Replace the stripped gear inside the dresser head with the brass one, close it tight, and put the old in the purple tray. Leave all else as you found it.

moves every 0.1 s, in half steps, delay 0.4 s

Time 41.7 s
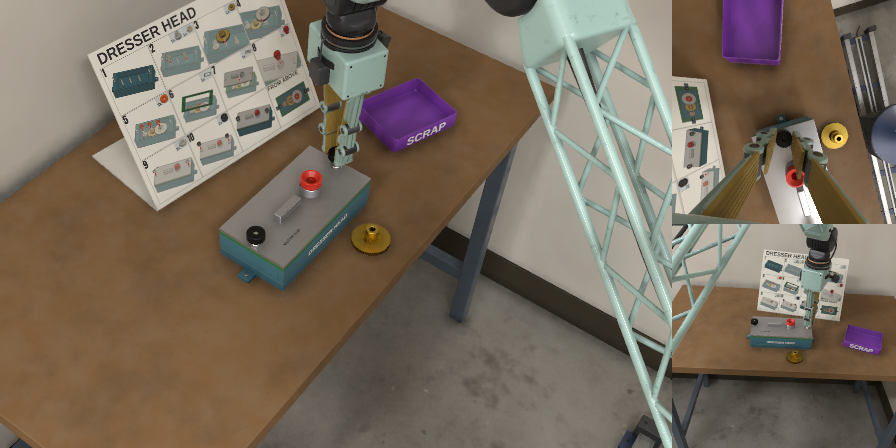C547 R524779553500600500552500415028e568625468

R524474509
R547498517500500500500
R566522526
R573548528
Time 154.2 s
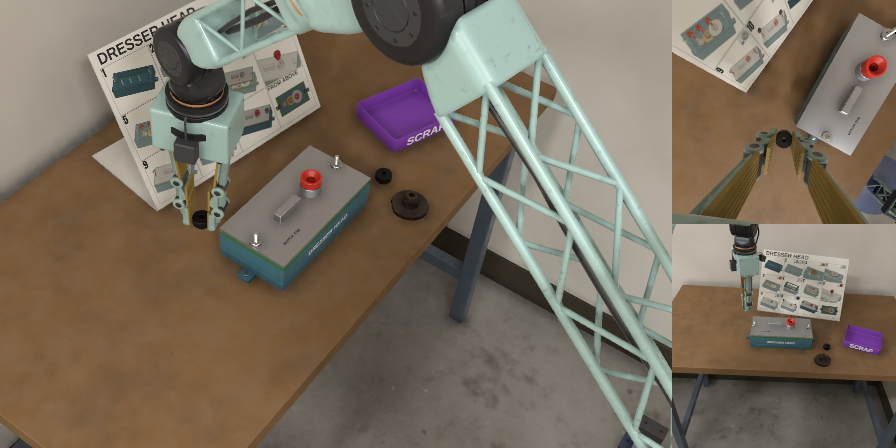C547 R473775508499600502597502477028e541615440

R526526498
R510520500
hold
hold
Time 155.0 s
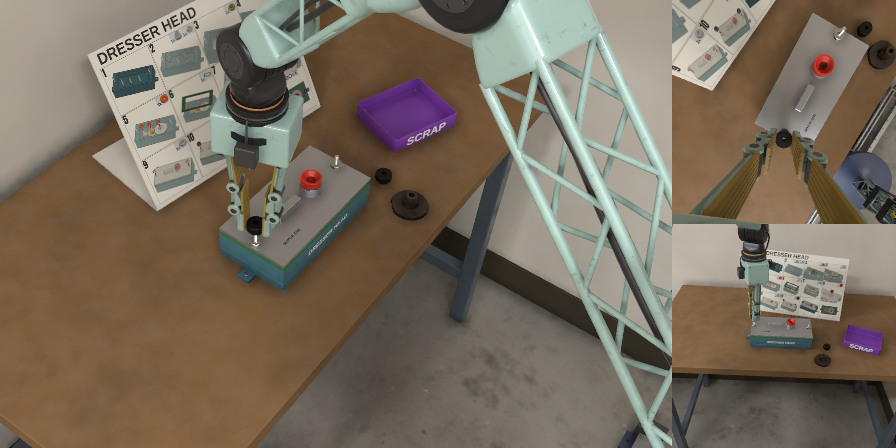C547 R491775505500600500597500477028e548610440

R500510500
R500508500
R500508500
R500508500
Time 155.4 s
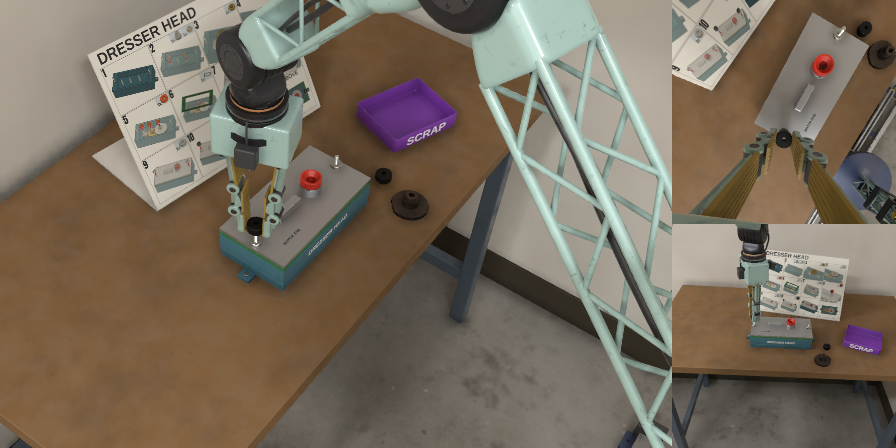C547 R491776505500600500597500477028e548610441

R500510500
R500510500
R500508500
R500504500
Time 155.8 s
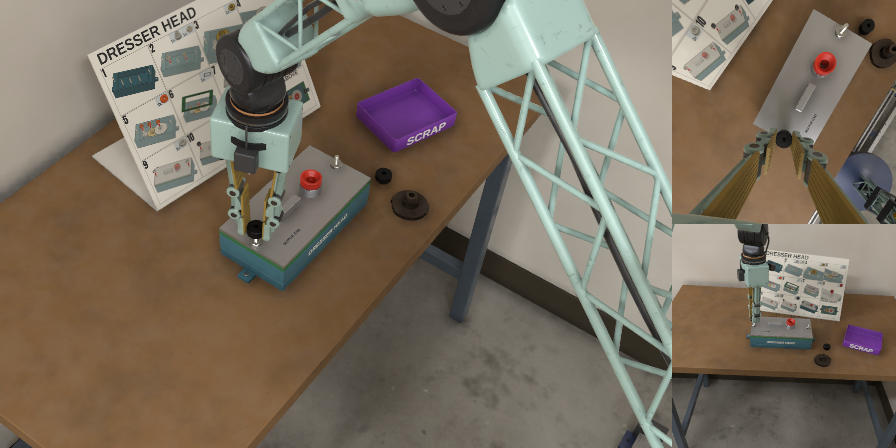C547 R491778505500600500597500477028e547611441

hold
hold
R500502500500534500500
R500502500500568500500
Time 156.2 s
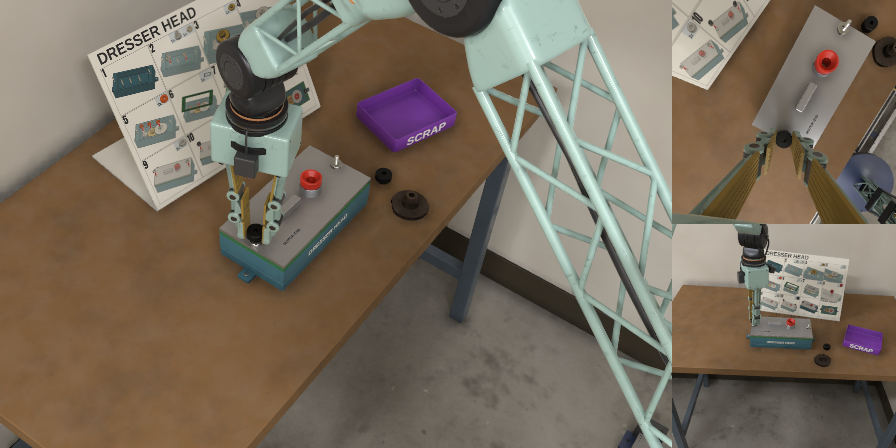C547 R491780505500600500597500477028e547612442

R500502500501578502500
R500502500501578502500
R500502500500578500500
R500502500500578500500
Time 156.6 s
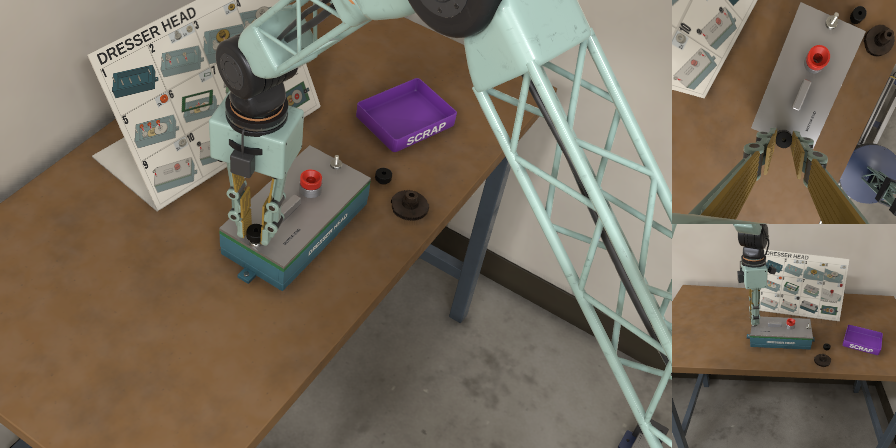C547 R491780505500600500588500453028e547612442

R498502501501578502500
R498502501501578502500
R498502501500578500500
R498502501501578502500
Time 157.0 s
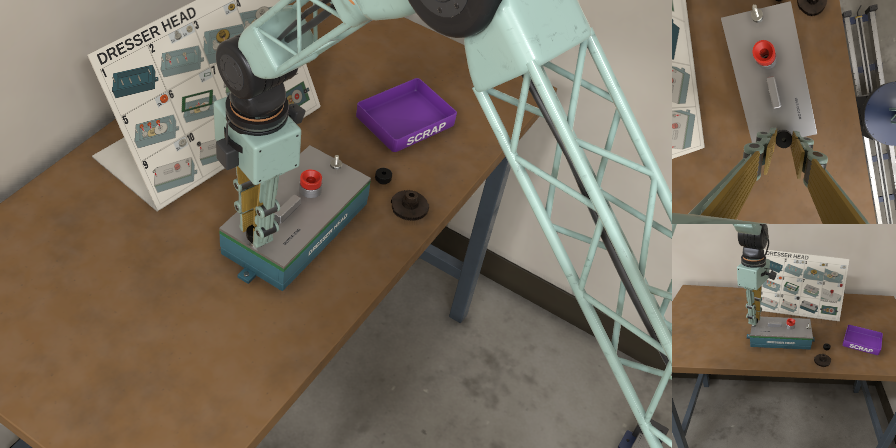C547 R491780505500600500545500411028e547612442

R500502503501578502500
R500502503500578500500
R500502503500578500500
R500502503501578502500
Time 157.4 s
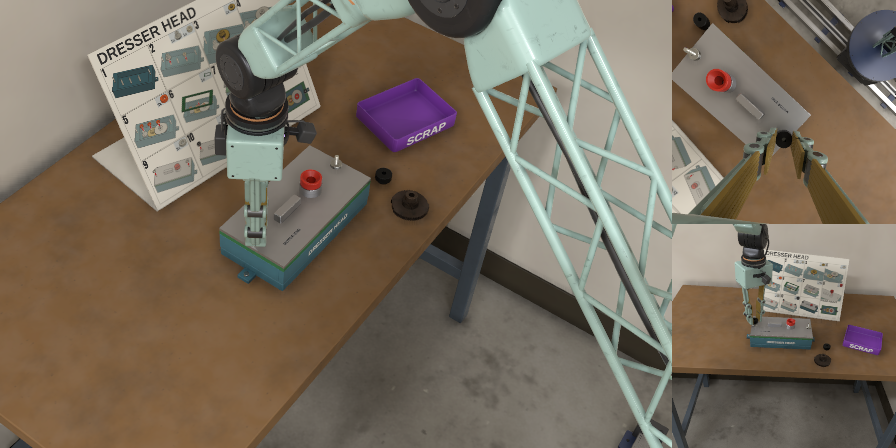C547 R492780505500600500486500401028e547612442

R500502503501578502500
R500502503500578500500
R500502503500578500500
R500502503501578502500
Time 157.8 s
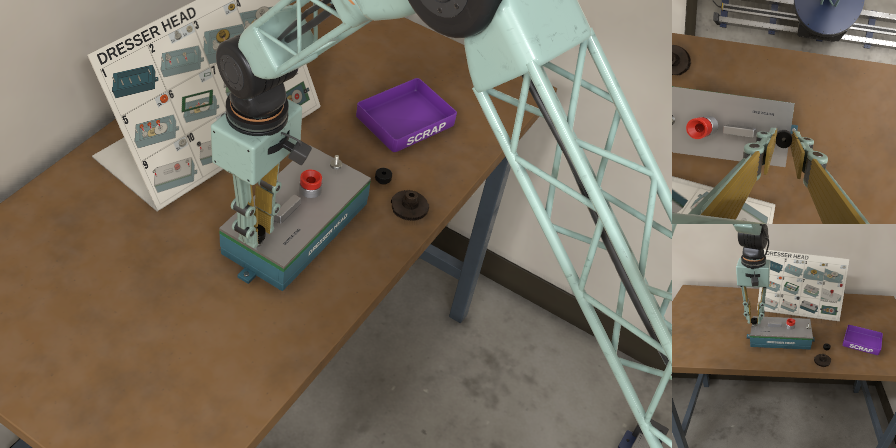C547 R491780504500600500432500427028e547612442

R500502503501578502500
R500502503500578500500
R500502503500578500500
R501502504503578500500
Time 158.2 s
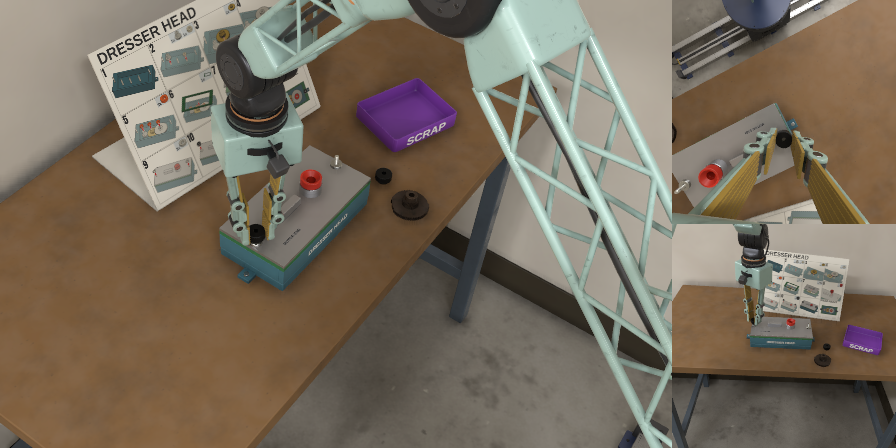C547 R491780504500600500402500479028e547612442

R501502504503578500500
R502502503500578500500
R502502503500578500500
R501502502502578499500
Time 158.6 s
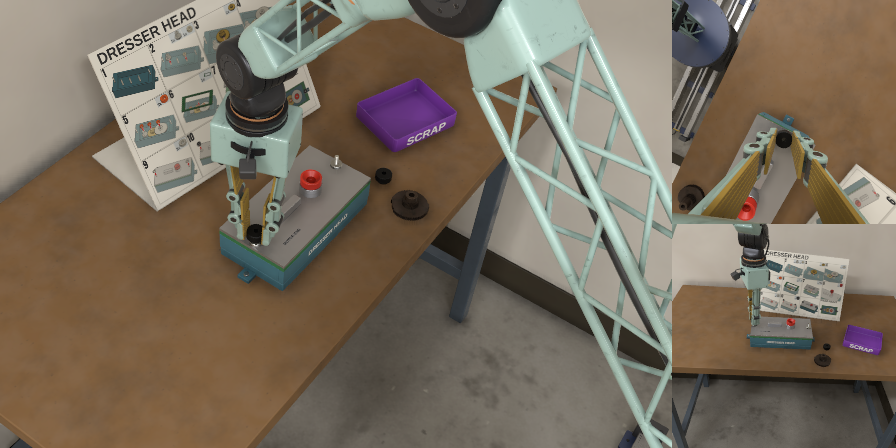C547 R491780504500600500408500539028e547612442

R501502502502578499500
R502502503501578502500
R502502503501578502500
R502502503500578500500
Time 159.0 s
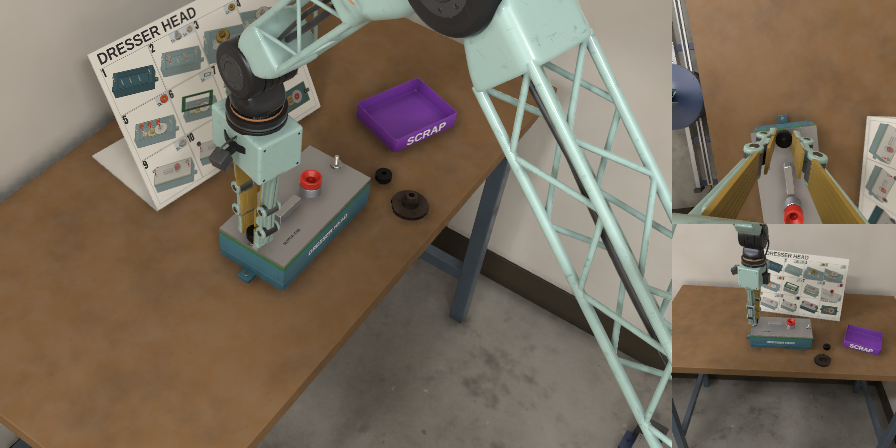C547 R491780504500600500446500584028e546612442

R501502502502578499500
R501502502502576499511
R501502502500556500500
R501502502500524500500
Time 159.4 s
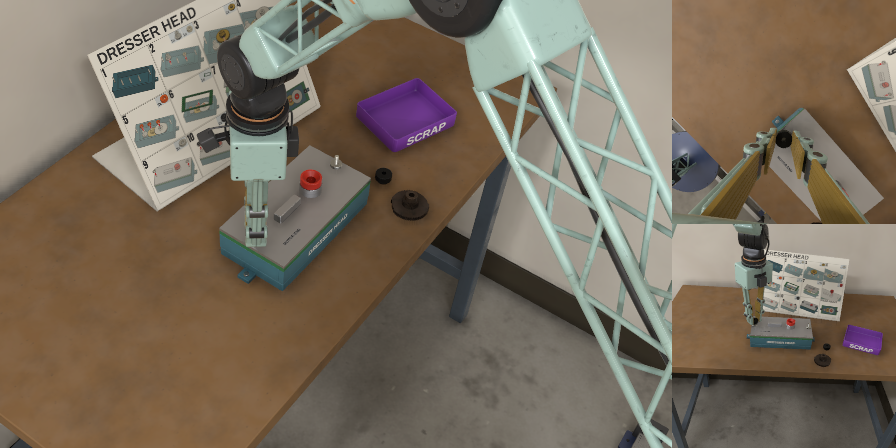C547 R491780505500600500505500600028e547612442

R501502502
hold
R502500499500478500500
R500500500500446500500
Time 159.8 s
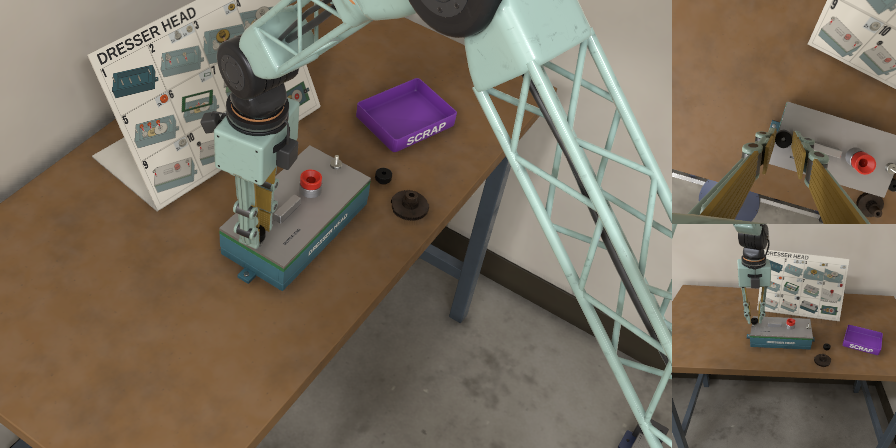C547 R491781505500600500544500590040e547612442

R500500500500428500500
R500500500500424500500
R500500500500422500500
R500500500500422500500
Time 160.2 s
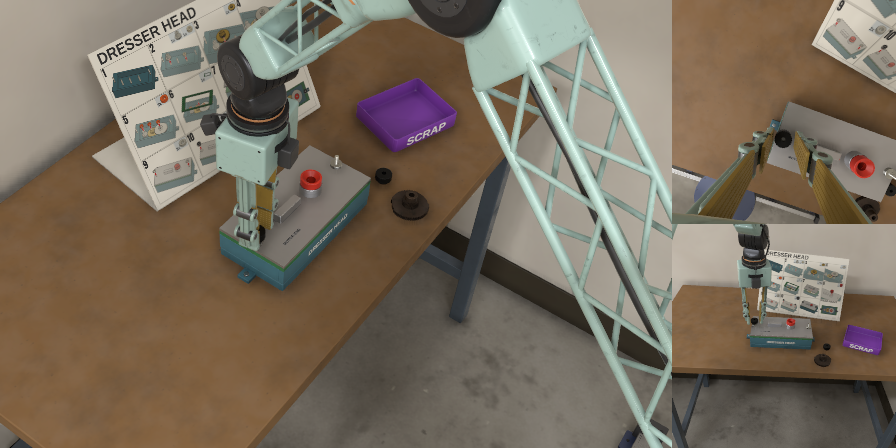C547 R491781505500600500525500597040e547612442

R500500500500422500500
R500500500500424500500
R500500500500424500500
R500500500500424500500
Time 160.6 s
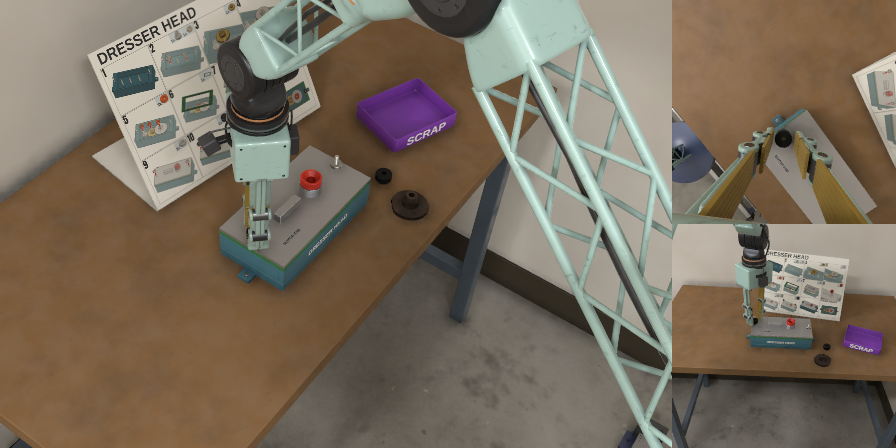C547 R491781505500600500466500594040e547612442

R500500500500424500500
R500500500500422500500
R500500500502422499500
R500500500502424499500
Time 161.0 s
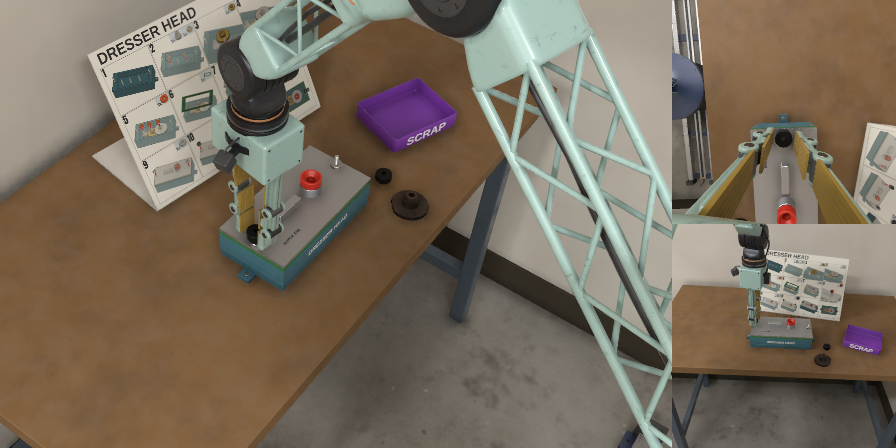C547 R491781505500600500419500558040e547612442

R499500498500424500500
R500500500500424500500
R500500500500422500500
R500498500500422500500
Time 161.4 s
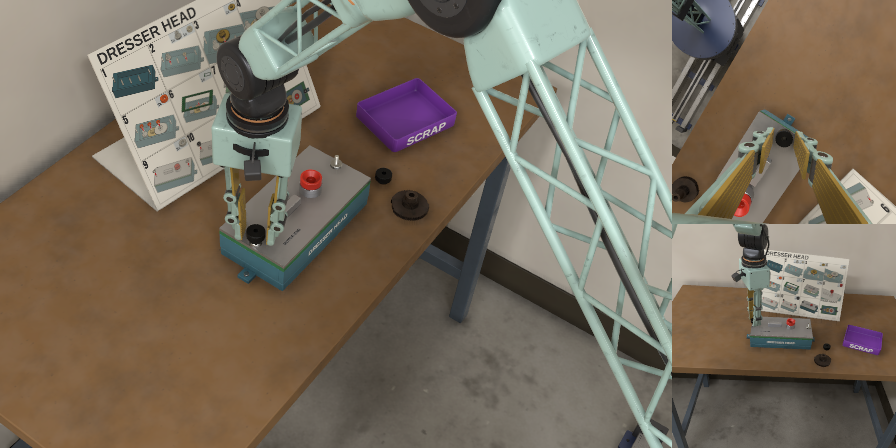C547 R491781505500600501400500501040e546612442

R500500500500424500500
R500500500499424498500
R500500500499424498500
R500500500500422500500
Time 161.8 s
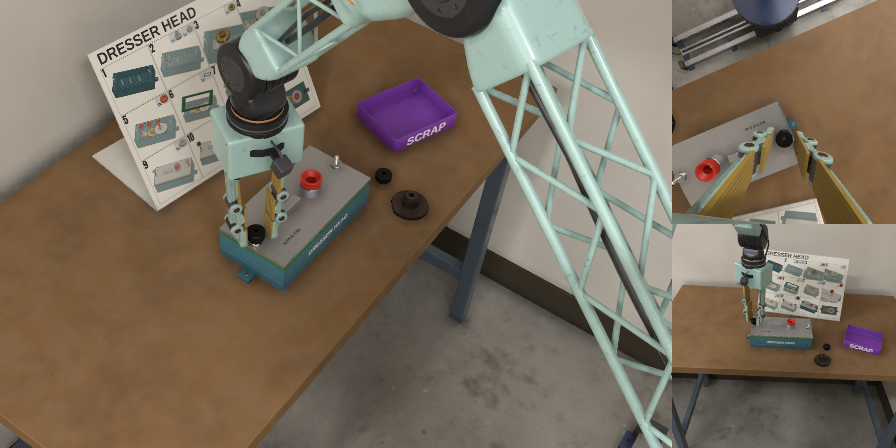C547 R491781505500600500417500444040e547612442

R500500500501422502500
R500500500500424500500
R500500500500424500500
R500500500500424500500
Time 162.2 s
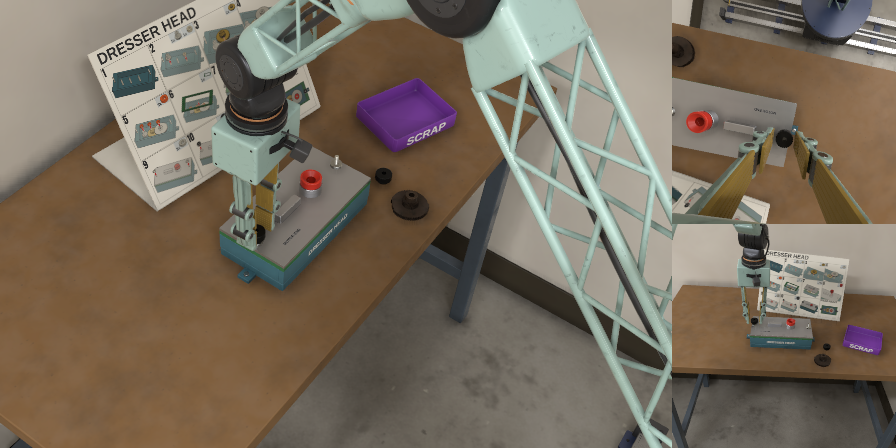C547 R491781505500600500464500407040e546612442

R500500500500424500500
R500500500500422500500
R500500500500422500500
R500500500500424500500
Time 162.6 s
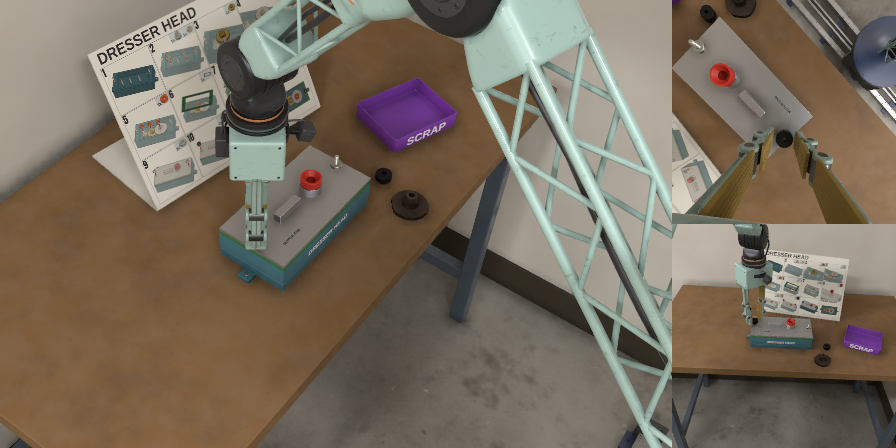C547 R491781505500600500523500403040e547612442

R500500500502424499500
R500500500502424499500
R500500500500424500500
R500500500500424500500
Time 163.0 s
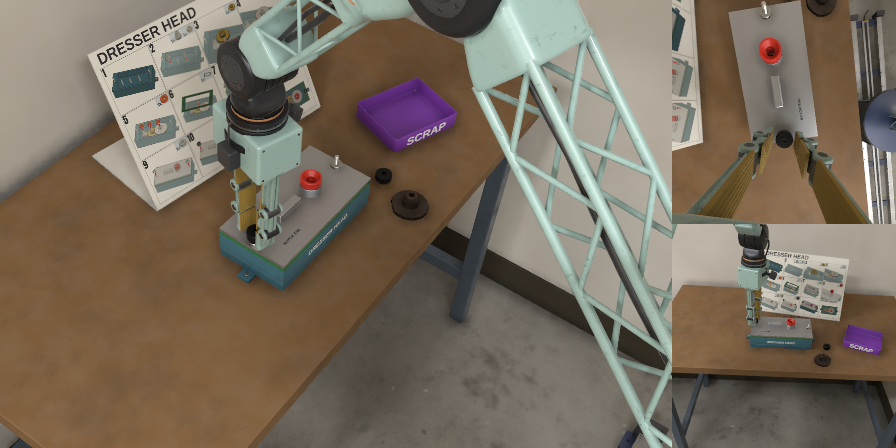C547 R491781505500600500574500433040e547612442

R500500500500422500500
R500498500500422500500
R500500500500434500500
R502500499500464500500
